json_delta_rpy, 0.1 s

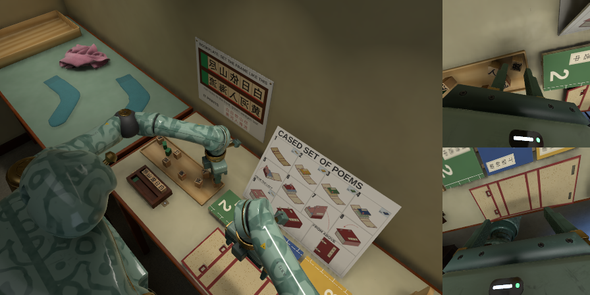R 383 -230 215, -1 0 -100, -1 -100 0, 110. L 568 84 63, -1 0 -100, -41 -91 0, 35. Base. Camera 133 -392 994, 45 46 -77, 72 -69 1

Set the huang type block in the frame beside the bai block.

{"left": {"position": {"x": -0.2, "y": 0.1, "z": -1.9}}}
